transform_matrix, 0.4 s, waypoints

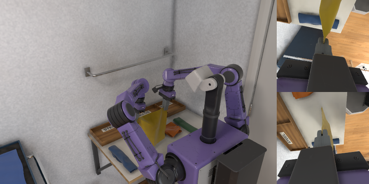R 466 -114 271, 5 9 -99, -100 -1 -5, 2. L 463 113 270, 5 20 -98, -100 0 -5, 2. Base. Camera -462 694 1001, 74 -49 -45, -57 -82 -3
right matrix: 0.015 -0.999 0.047 0.466 -0.996 -0.011 0.092 -0.114 -0.092 -0.048 -0.995 0.271; gripper: 0.002
left matrix: 0.012 -0.999 0.051 0.463 -0.980 -0.002 0.197 0.113 -0.197 -0.052 -0.979 0.270; gripper: 0.002
base: 0.000 0.000 0.000

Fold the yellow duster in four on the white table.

right matrix: 0.016 -0.999 0.044 0.460 -0.992 -0.010 0.127 -0.115 -0.126 -0.045 -0.991 0.264; gripper: 0.000
left matrix: 0.017 -0.999 0.039 0.457 -0.941 -0.003 0.339 0.114 -0.339 -0.043 -0.940 0.265; gripper: 0.000
